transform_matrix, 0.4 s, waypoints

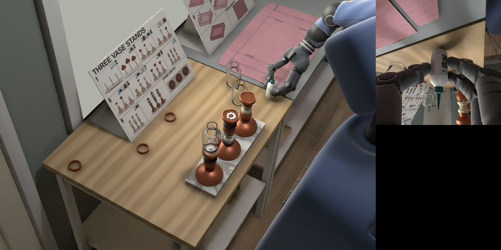R 665 -517 52, 13 70 -70, -98 21 3, 25, tips 0 -24 176, 15 23 178, -15 23 178. Base. Camera -179 660 1399, 50 -45 -74, -66 -75 1
matrix: -0.170 -0.977 0.127 0.665 -0.680 0.210 0.703 -0.517 -0.713 0.033 -0.700 0.052; gripper: 0.025; thumb: 0.000 -0.024 0.176; index: 0.015 0.023 0.178; middle: -0.015 0.023 0.178
base: 0.000 0.000 0.000

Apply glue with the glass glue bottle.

matrix: -0.172 -0.976 0.131 0.665 -0.689 0.214 0.692 -0.518 -0.704 0.029 -0.710 0.039; gripper: 0.010; thumb: 0.000 -0.016 0.173; index: 0.015 0.017 0.176; middle: -0.015 0.017 0.176
base: 0.000 0.000 0.001
